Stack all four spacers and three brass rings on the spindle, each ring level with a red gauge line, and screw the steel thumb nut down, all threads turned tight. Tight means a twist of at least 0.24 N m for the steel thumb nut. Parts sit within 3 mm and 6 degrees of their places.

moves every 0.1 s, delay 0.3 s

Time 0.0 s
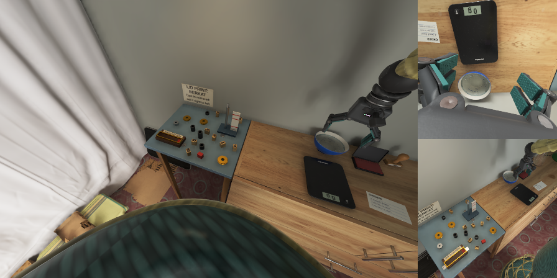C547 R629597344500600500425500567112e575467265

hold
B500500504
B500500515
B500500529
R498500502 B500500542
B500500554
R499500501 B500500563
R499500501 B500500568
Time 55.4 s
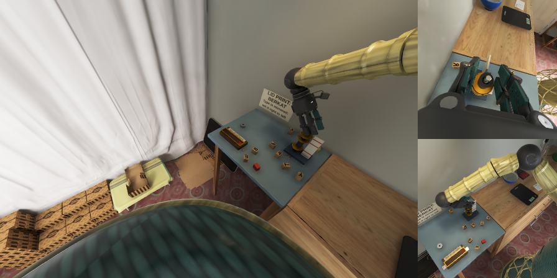C547 R616606364542571443420500440042e604507292

R487500516
R479501526500499500500
R474502532501497500509e481515520
R472505531503492502500e485512516
R475508526505487505500e490504508
R478510520507485506500e495499502
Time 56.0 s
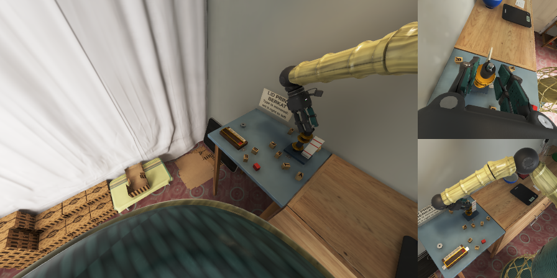C547 R611606370542571443420500440042e599510297

R479512516507484506500e500497498
R479512516506483507500e503498497
R479512516506483508500e505499497
R480511515505483508500e506500496
R480511514505483508500e508502497
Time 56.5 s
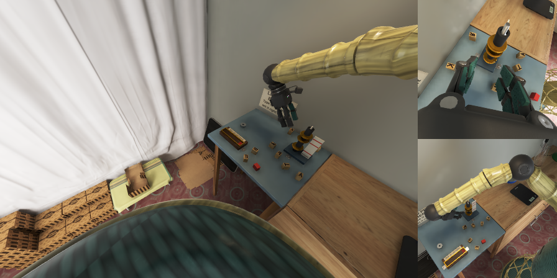C547 R597610384547579460435500424051e594513302

R481511514504484509500
R481511514504484509500
R481511515503484509500
R480511514502483509500
R480511514502483509500e512513501
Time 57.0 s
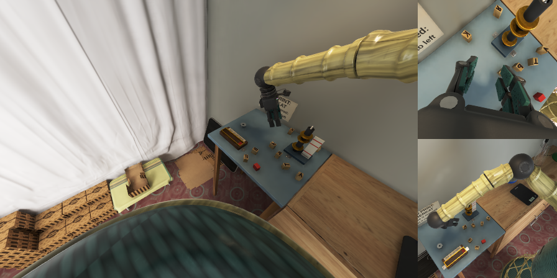C547 R586617393544588482463499407051e597514301

R480511514502484509500e513516502
R481511514501484509500
R480511514500483509500
R479512514500483510500
R480511515499484510500
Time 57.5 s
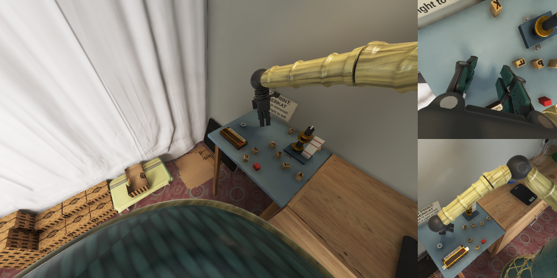C547 R576623400533594497491500400051e602520302

R481511514498484509500e506527508
R479512514498484509500e504528509
R480512514498484508500e501527509
R481510513498484508500
R485508510498488507500
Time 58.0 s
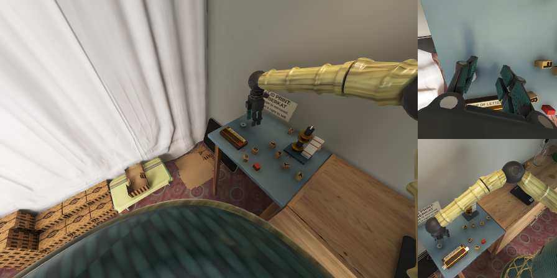C547 R564629409514599503526499403051e605532305

R490506507498492504500
R494503503499496502500
hold
hold
hold
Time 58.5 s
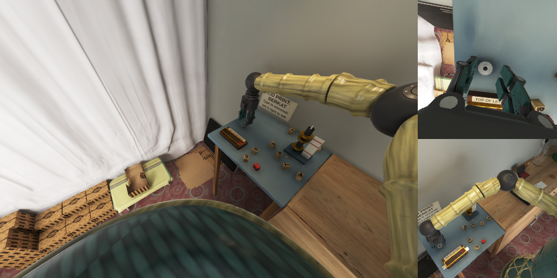C547 R555635415501600500549500413051e604544310

hold
R499506500
R499513500500499500500
R500518499
R500519499e501512503
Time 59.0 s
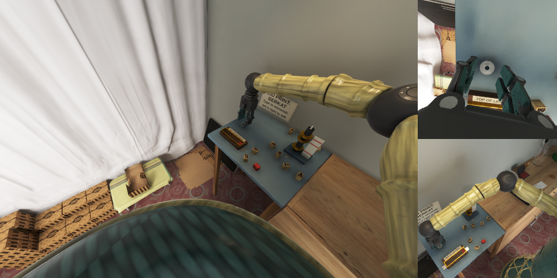C547 R554635415500600500550500413051e604545311

R499516499e501511502
R500510500e500505501
R500504500e500501500
R500501500e500501500
Re500501500
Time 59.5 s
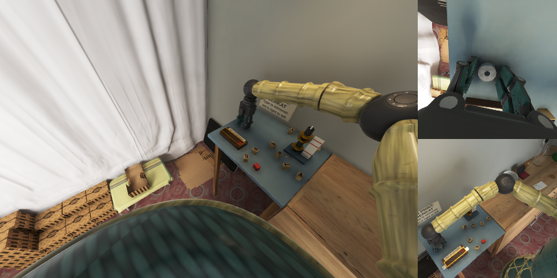C547 R554644415500600500551500414051e604550312

R500500500500500500473
hold
hold
hold
hold
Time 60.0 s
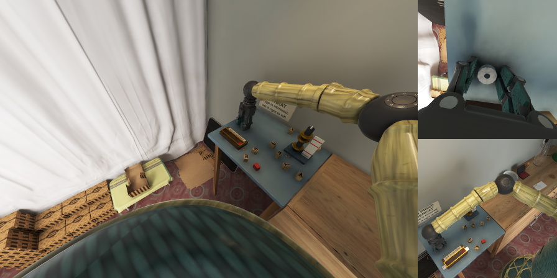C547 R554645415500600500551500414050e604550312

hold
R500500500500500500492
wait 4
R500491500
R502481498500499500500
R509473492500495500500e511484490
R516470485500491500500e520482484
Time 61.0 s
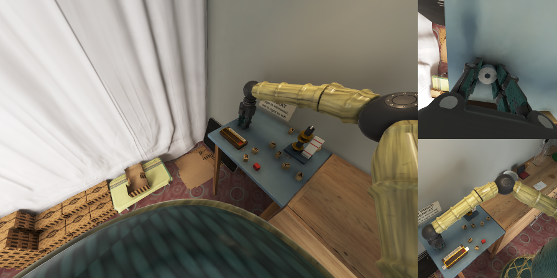C547 R554645415500600500551500414031e604550312

R524469479500487500500e528481478
R529470474500483500500e532480473
R529471472499481500500e532483471
R530471472499481500500e532486470
R532471471499482500500e532486468
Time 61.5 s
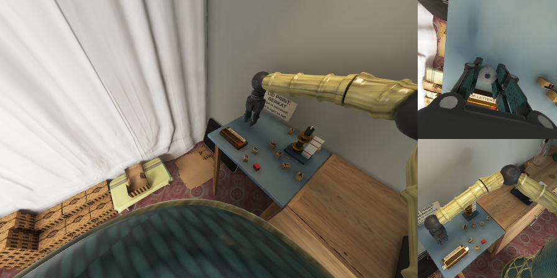C547 R563630407500600501564500423031e612541305

R533471471499482500500e530485466
R532471471499482500500e528488467
R531471471499481500500e526489467
R531470472499481500500e525489466
R531471471499482500500e524491465
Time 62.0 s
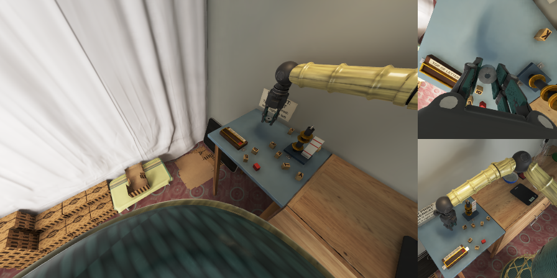C547 R580614392500600501586500450031e630532288

R532472471500482500500e523492464
R532474472500481500500e521494465
R533480471499481500500e521498465
R533486470499482500500e521501466
R531493472499484500500e519504469
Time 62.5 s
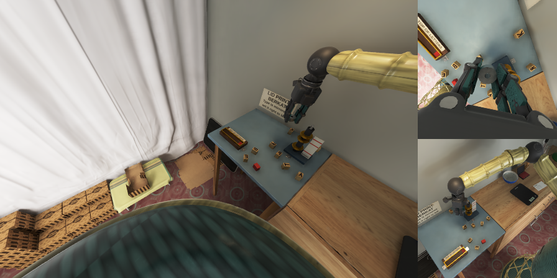C547 R597599376500600501598500483031e644527268

R527499475499486500500e517506472
R519502482500489499500e512506480
R512502489500493499500
R506501495
hold
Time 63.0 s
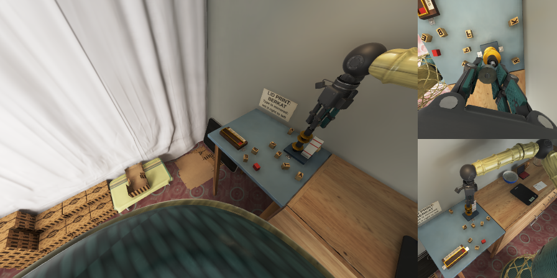C547 R613594361500600500599500513031e655528250

hold
hold
R498500506
R497501511
R497503514
R497504513
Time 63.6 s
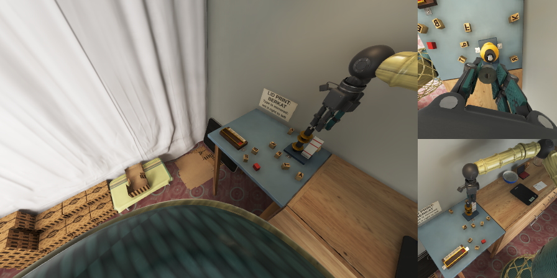C547 R616595359500600500598500518031e657529246

R498505508
R499505504
R499505501
R500504500
R499503500
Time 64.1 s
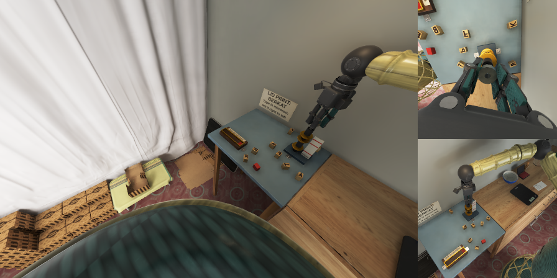C547 R614597365500600500598500517031e654530252

hold
R500499500
hold
hold
R499502500
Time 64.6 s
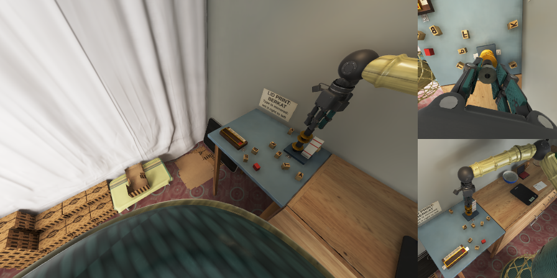C547 R614599365500600500598500517031e654530252

R499505500
R500506500
R500505500e502507501
Re502506501
hold
R500502500500500500500
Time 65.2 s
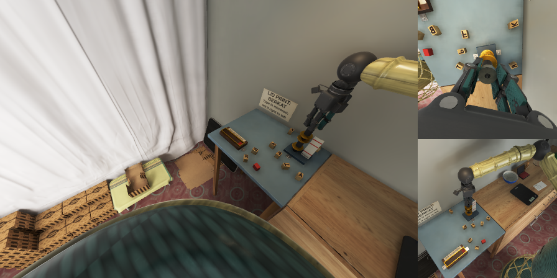C547 R614601365500600500598500517031e655531252

hold
R500502500500504500500
R500502500500522500500
R500502501500542500500e495489500
R500502501500551500500
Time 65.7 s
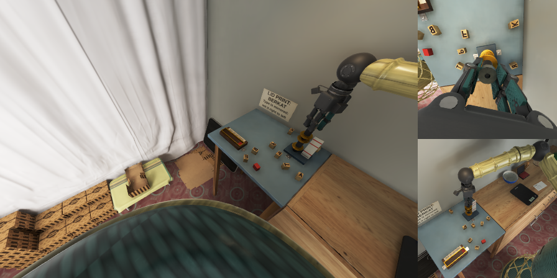C547 R614601365500600500599500517031e655532253

R500502500500552500500e494486500
R500502500500552500500
R500502500500553500500e493485500
R500502500500553500500
R500502500500553500500e491484500
